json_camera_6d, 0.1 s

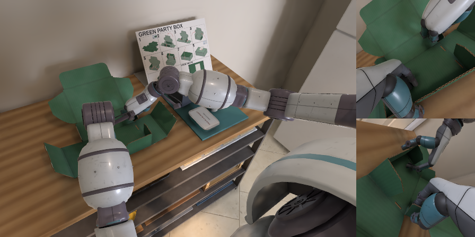R -195 -16 1041, -35 32 88, -82 35 -45, 0, tips 21 48 153, 30 65 153, 6 66 155. L -256 134 903, 12 86 49, 57 35 -74, 55, tips 21 -20 153, 30 -95 154, 6 -96 154. Base. Camera 1650, 9 -70 -71
{"right": {"position": [-0.195, -0.016, 1.041], "rotation": [0.455, 0.880, -0.141, -0.821, 0.352, -0.449], "gripper": 0.000, "thumb": [0.021, 0.048, 0.153], "index": [0.030, 0.065, 0.153], "middle": [0.006, 0.066, 0.155]}, "left": {"position": [-0.256, 0.134, 0.903], "rotation": [0.814, -0.367, 0.450, 0.569, 0.349, -0.745], "gripper": 0.055, "thumb": [0.021, -0.020, 0.153], "index": [0.030, -0.095, 0.154], "middle": [0.006, -0.096, 0.154]}, "base": [0.000, 0.000, 0.000]}

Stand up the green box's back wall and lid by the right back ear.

{"right": {"position": [-0.193, -0.008, 1.041], "rotation": [0.396, 0.918, -0.009, -0.821, 0.349, -0.452], "gripper": 0.000, "thumb": [0.024, 0.070, 0.144], "index": [0.029, 0.052, 0.148], "middle": [0.007, 0.055, 0.149]}, "left": {"position": [-0.257, 0.142, 0.911], "rotation": [0.812, -0.363, 0.457, 0.570, 0.324, -0.755], "gripper": 0.066, "thumb": [0.021, -0.021, 0.154], "index": [0.031, -0.119, 0.154], "middle": [0.005, -0.097, 0.155]}, "base": [0.000, 0.000, 0.000]}
